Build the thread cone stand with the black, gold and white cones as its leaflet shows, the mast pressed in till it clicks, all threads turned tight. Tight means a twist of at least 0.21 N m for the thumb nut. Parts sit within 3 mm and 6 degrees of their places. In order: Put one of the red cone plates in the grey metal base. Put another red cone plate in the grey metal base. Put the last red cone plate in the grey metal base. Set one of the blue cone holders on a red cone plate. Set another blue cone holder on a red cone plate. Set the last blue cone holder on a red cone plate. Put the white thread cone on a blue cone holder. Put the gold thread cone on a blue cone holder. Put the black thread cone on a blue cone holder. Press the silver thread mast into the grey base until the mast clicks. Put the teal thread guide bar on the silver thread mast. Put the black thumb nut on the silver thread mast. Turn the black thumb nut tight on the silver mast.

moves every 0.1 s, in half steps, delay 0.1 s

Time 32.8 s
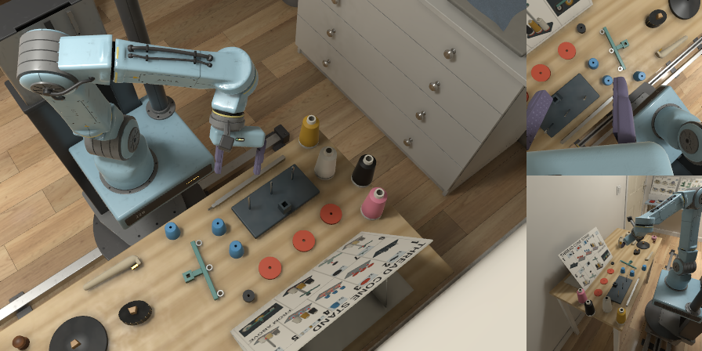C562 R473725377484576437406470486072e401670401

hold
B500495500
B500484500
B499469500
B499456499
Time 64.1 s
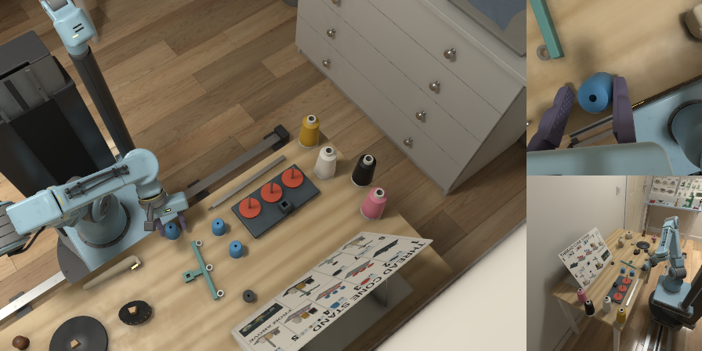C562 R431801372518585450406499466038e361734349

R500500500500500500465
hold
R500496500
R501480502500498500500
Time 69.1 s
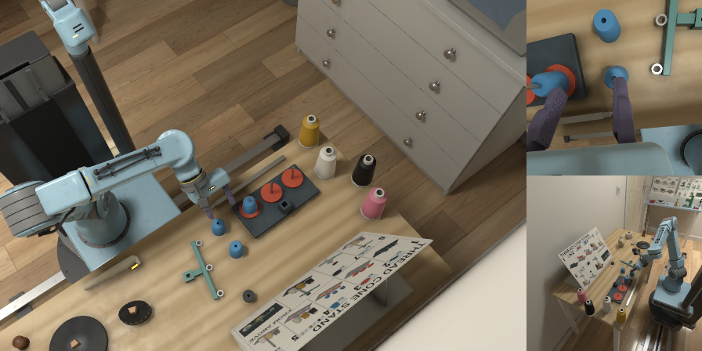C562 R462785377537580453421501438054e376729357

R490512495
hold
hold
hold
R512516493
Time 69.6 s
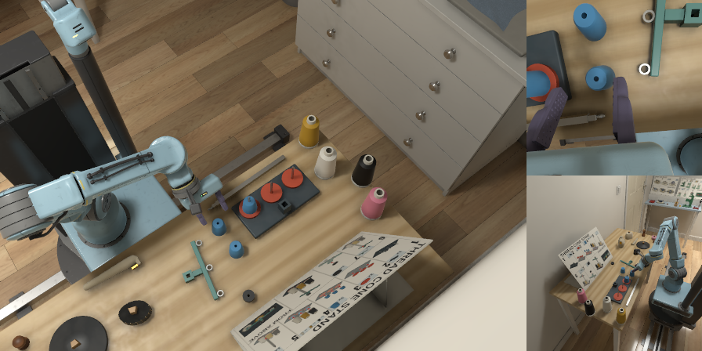C562 R459788375537580452421500438054e373729356

R521534484
R517544489498500501500
R506544498
R502536503
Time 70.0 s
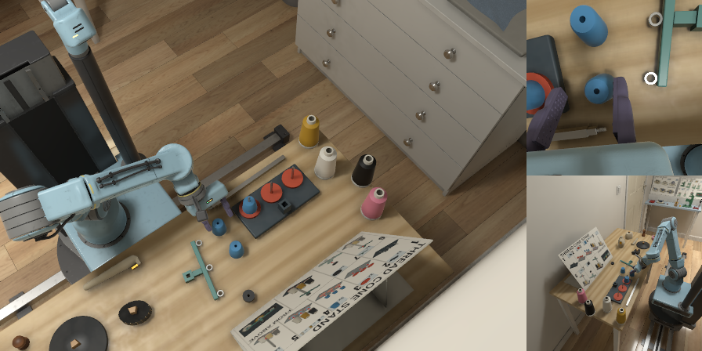C562 R462795373537580452421500439054e377729356

R504524502
hold
hold
hold
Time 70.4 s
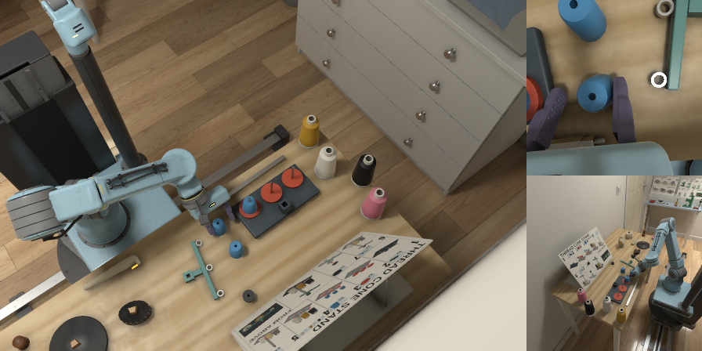C562 R462800374537580452421499439054e380730356

R500500500500500500460
R500500500500500500460
R500500500500500500460
R500500500500500500460
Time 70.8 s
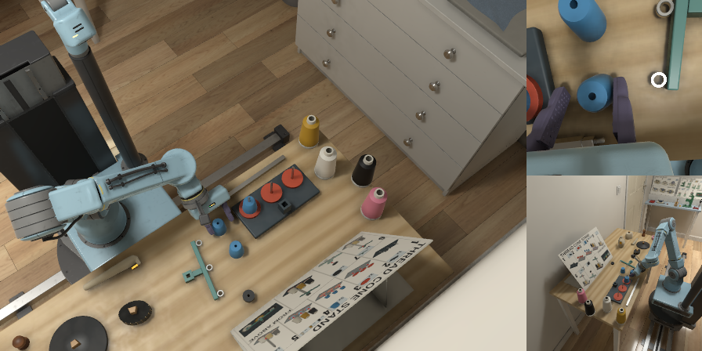C562 R462800374537580452421499439045e380730356

R500500500500500500465
hold
R500488500
R501468502e487498501
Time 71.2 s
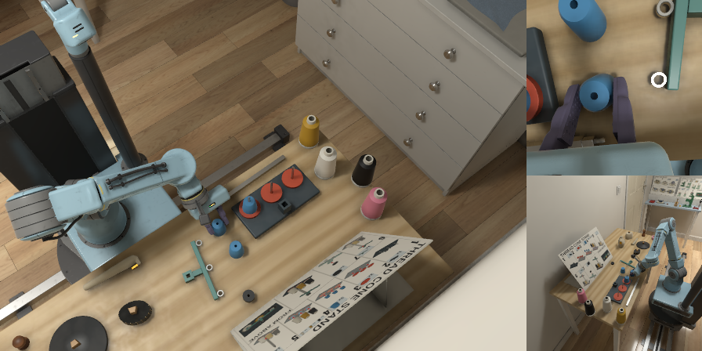C562 R462800374537580452421499439034e380730356

R507442507e485494510
R519420512e489486524
R537416524e509480540
R557424537
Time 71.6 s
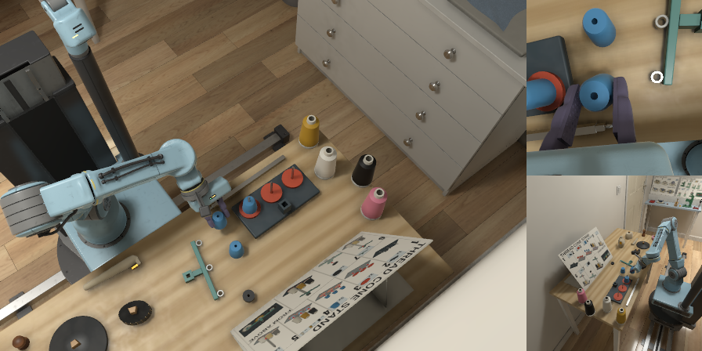C562 R464788375537580452421500439034e378728359

R565444546
R564466545e549484562
R561480540e550492553
R558488539e553500540
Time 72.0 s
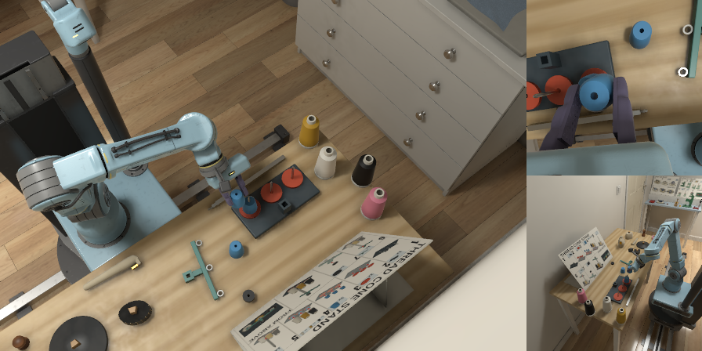C562 R477776384536580452421499439034e387724372

R557496537
R554500537
R553504535
R546506532
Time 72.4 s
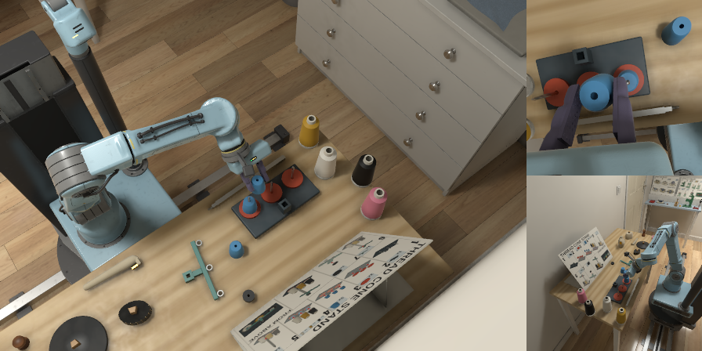C562 R490774393536580452421499439034e400725378

R533508522
R515504512
hold
hold
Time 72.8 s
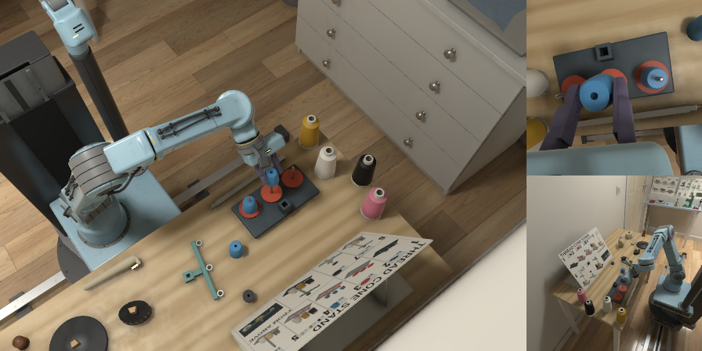C562 R497776398537580452421499439034e408728380

hold
hold
R500510500
R500520500
R502520499
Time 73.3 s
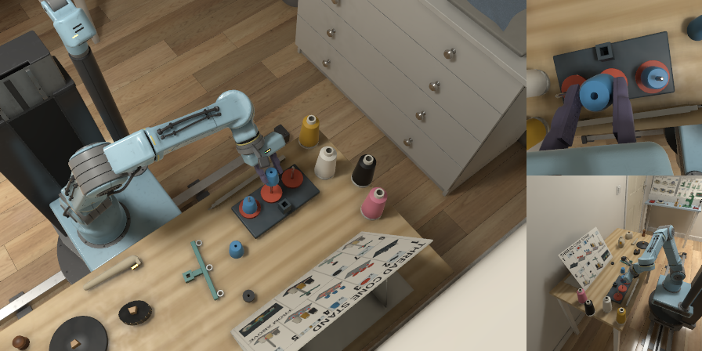C562 R497776398537580452421499439034e409728380

R500516500
R500516500e507506489
R500520500
R502532499
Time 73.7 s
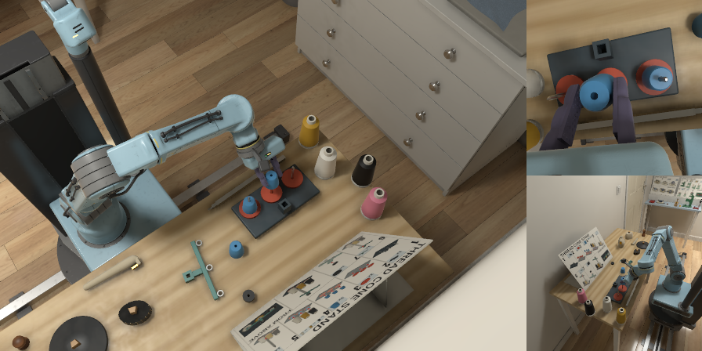C562 R497780398537580452421499439034e410729378

R500542500
R500548500
R500544500
R500534500
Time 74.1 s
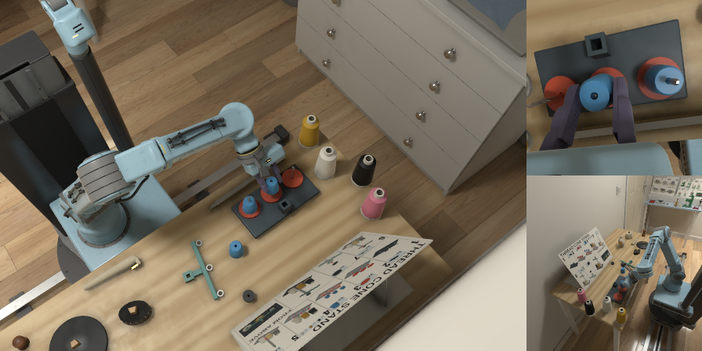C562 R497789398537579452421499439034e413731376

R500522500502500499511
R500512500
hold
hold
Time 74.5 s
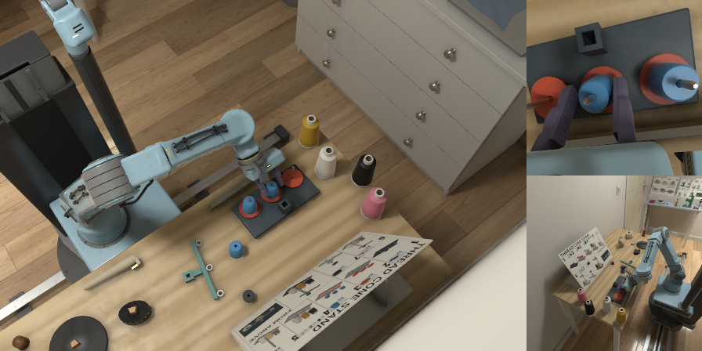C562 R497794398537580452421500439045e414733375

hold
hold
R497478499e493496500
R494456494e481488503
R484438479e458478505
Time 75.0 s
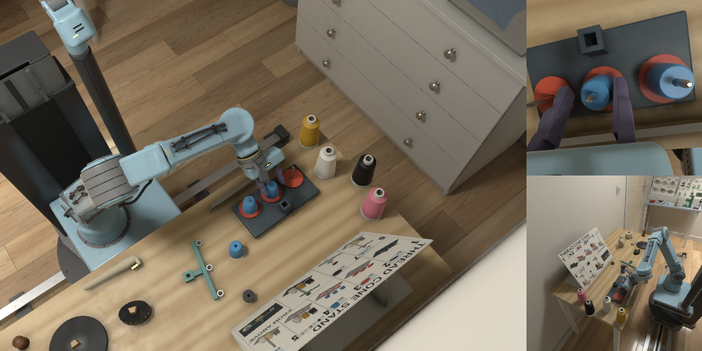C562 R497791398537580452421500439045e414732375

R474434462497500499509
R458454441e419464514
R447480427e402458529
R442500420499500498500e403460549
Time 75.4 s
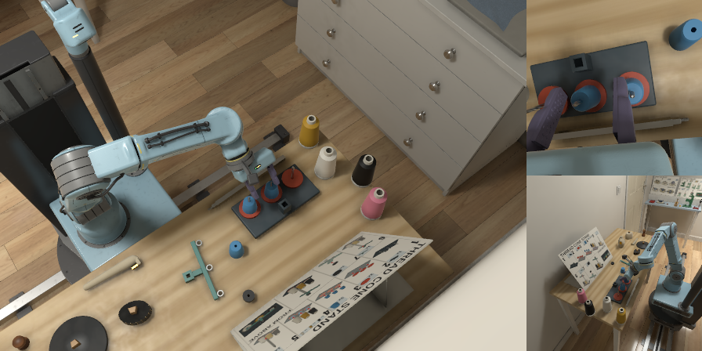C562 R489780387537579451421500439054e400726377

R442512420e410466571
R442522420e429472590
R444528422497500499500e452480599
R452530431e473490581
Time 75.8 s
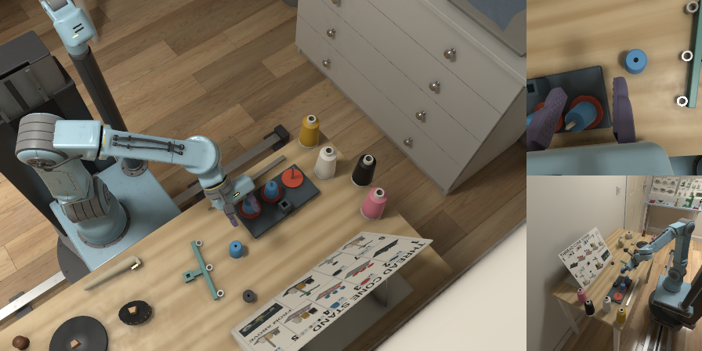C562 R477783370538578451421500439054e381718391

R467526452
R481516474
R491506489
R499502498
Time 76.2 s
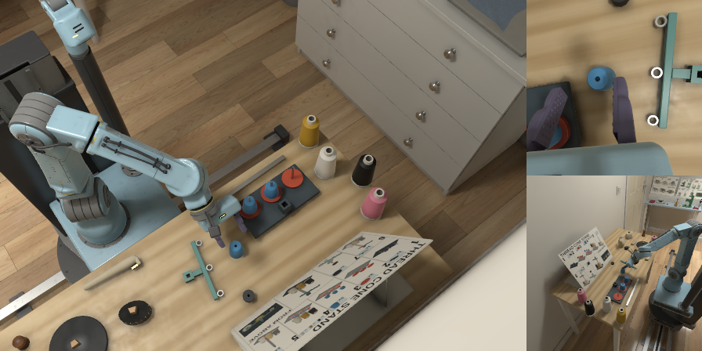C562 R470788360538578450421500439054e378717403

hold
hold
R507510496
R518528487
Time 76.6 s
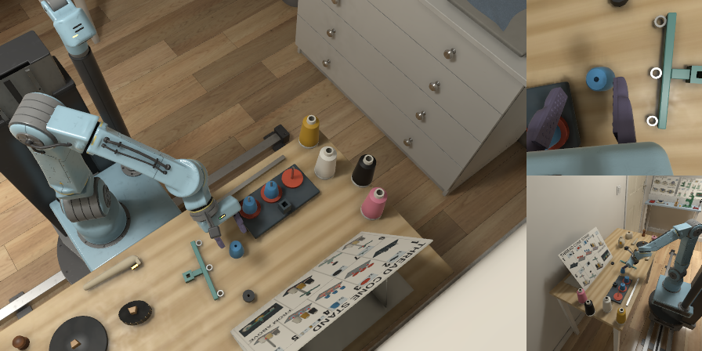C562 R471788360538577450421499439054e378717403

R520542487501500497500e522510415
R513548494e522512434
R504542500
R504530502
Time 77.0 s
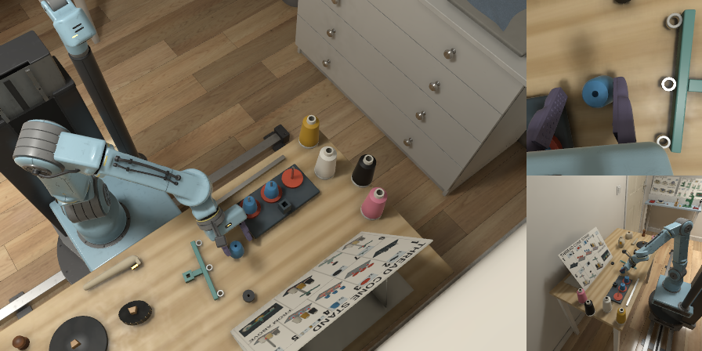C562 R474798358539577450421500439054e382719388

R502514503
R501506502
hold
R500500500500500500460
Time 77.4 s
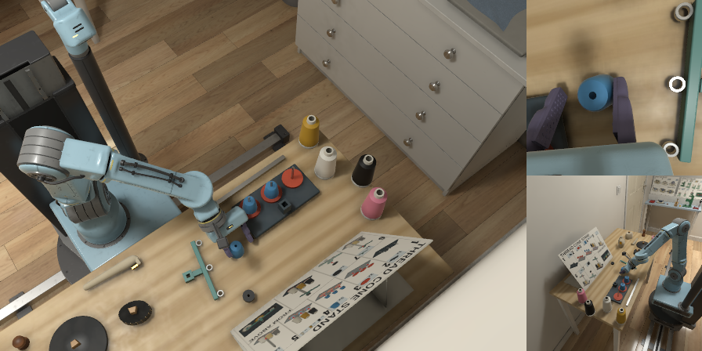C562 R474801359539577450421501439054e384720385

R500500500500500500460
R500500500500500500460
R500500500500500500460
R500500500500500500490
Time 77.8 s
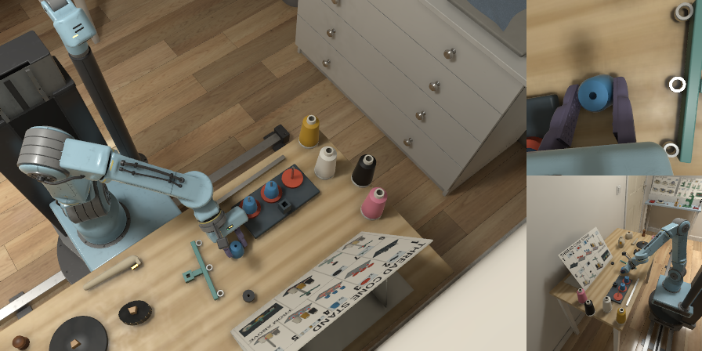C562 R474801359539577450421501439034e384720385

R500500500500500500490
R500500500500500500490
R500488500
R501468502
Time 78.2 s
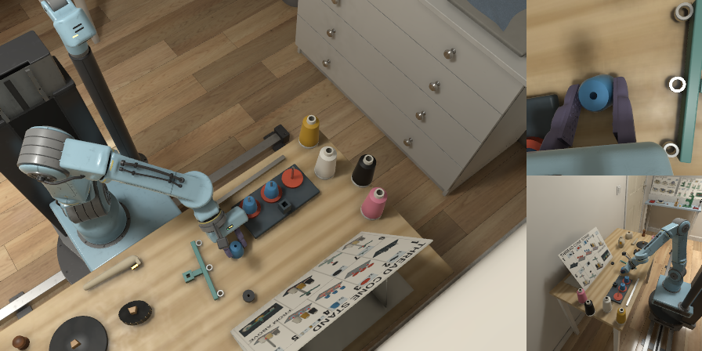C562 R474801359539577450421501439034e384720385

R509448514
R521436529
R534434547
R545440559
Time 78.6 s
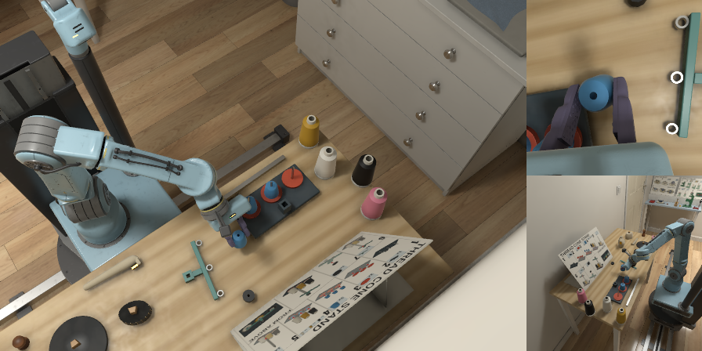C562 R478789363539577450421501439034e382718390

R551448569
R553458573
R557466575
R558472577
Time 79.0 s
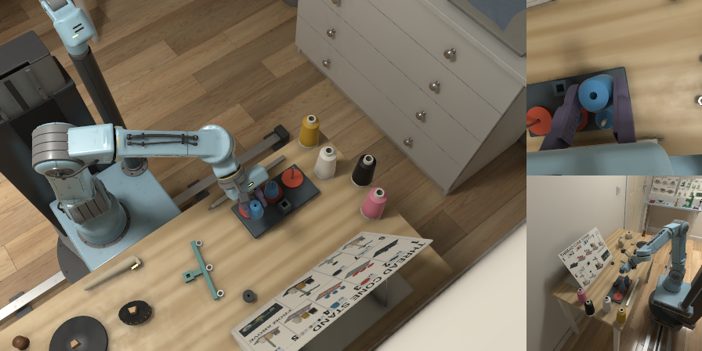C562 R489778379539577450421501439034e389720387

R559478578
R559484578500500500500
R558492577
R556500573e578534519
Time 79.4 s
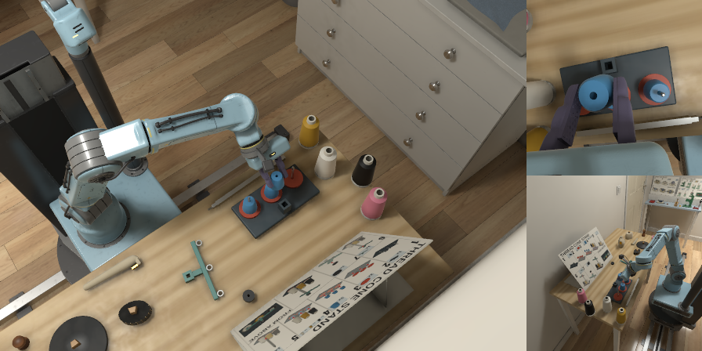C562 R502773396539578450421500439034e406725387

R547508563
R533512545
R519508526
hold
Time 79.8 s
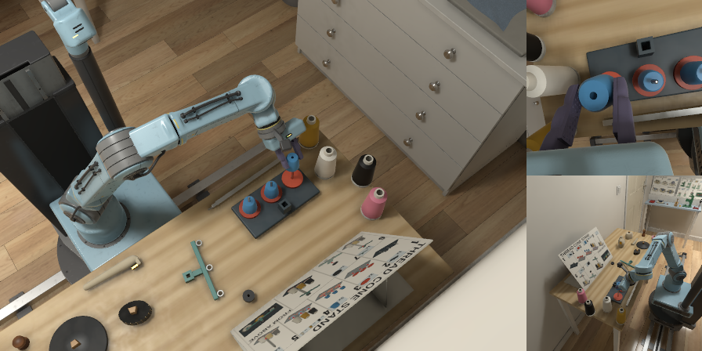C562 R510775408539577450421500439034e420732391

hold
hold
R500502500
R501510502
R501520502
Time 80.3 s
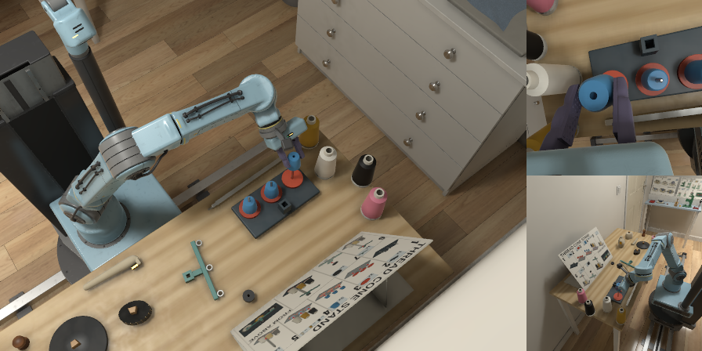C562 R511775409539577450421500439034e421732392

R501520502
R500518500
R500518500
R500520500
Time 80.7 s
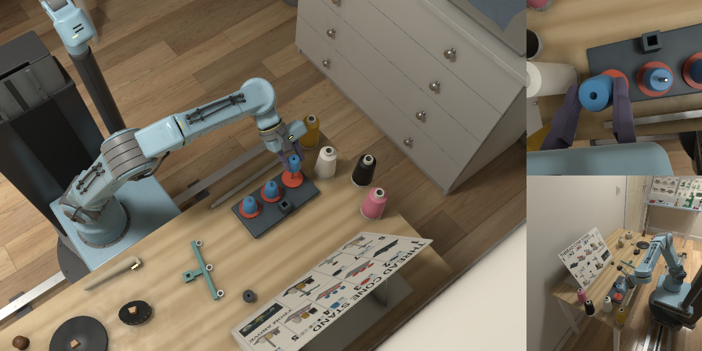C562 R511780409539577450421500439034e422733391

R500530500
R500542500
R500548500e516512488
R500546500e516512488
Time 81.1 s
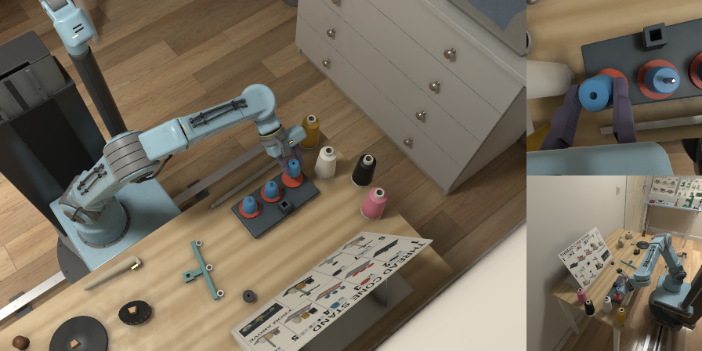C562 R511786409539577450421500439034e423734390

R500536500e512508493
R500524500500500500511e508506495
R500510500
hold
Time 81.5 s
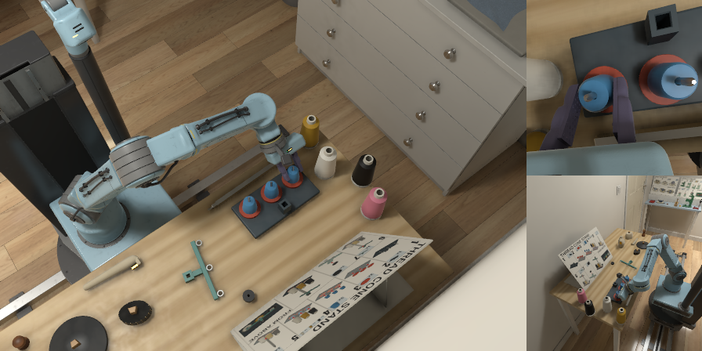C562 R511794409539577450421500439036e426736388

hold
hold
hold
R497484499
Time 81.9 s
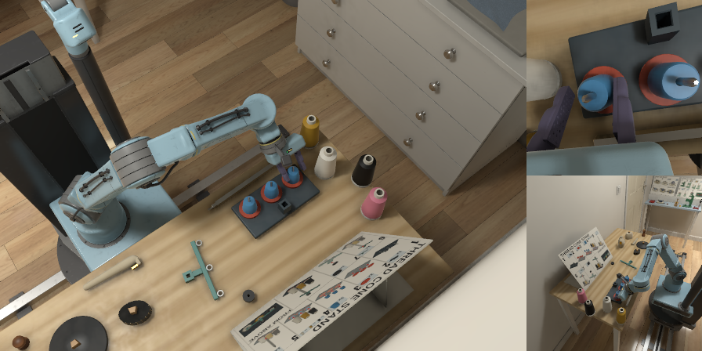C562 R511795409539577450421500439045e426736388

R496464498
R500440500
R509424504500500500523
R525418513497500499500
